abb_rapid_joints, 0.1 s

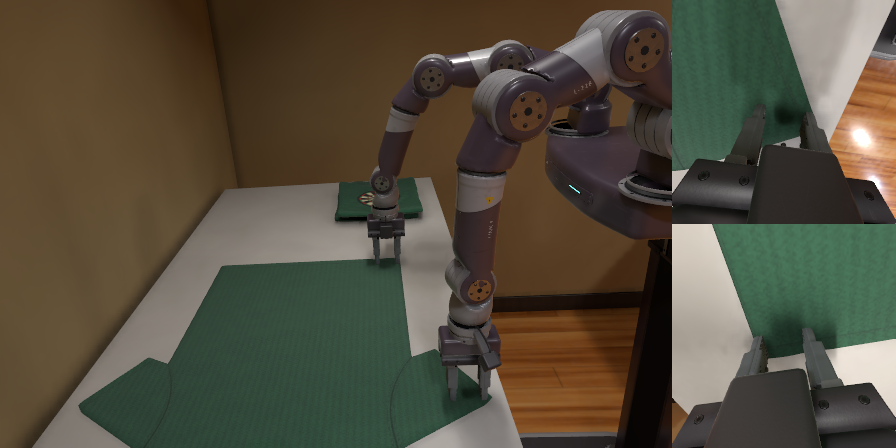R joints 8 73 11 77 1 19 -99, 494 -250 16, 0 1 -100, 100 -1 0, 42. L joints 12 44 56 76 2 4 -104, 370 255 14, 0 0 -100, -100 0 0, 42. Torso joints 830. Base. Camera 505 967 657, 9 -91 -40, -99 -6 -8
T_ROB_R: MoveAbsJ [8.2,72.6,11.0,76.9,1.0,19.3,-98.6], vmax, fine, tool0;
T_ROB_R: g_MoveTo 42.1;
T_ROB_L: MoveAbsJ [12.3,44.0,55.9,75.7,1.5,4.4,-103.8], vmax, fine, tool0;
T_ROB_L: g_MoveTo 42.1;
Set_torso [829.8];
Set_base [0.0,0.0,0.0];

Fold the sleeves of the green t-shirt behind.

T_ROB_R: MoveAbsJ [8.3,72.8,10.9,76.8,1.0,19.4,-99.2], vmax, fine, tool0;
T_ROB_R: g_MoveTo 37.1;
T_ROB_L: MoveAbsJ [12.4,44.1,56.6,75.2,3.7,3.8,-106.1], vmax, fine, tool0;
T_ROB_L: g_MoveTo 37.1;
Set_base [0.0,-0.1,0.0];
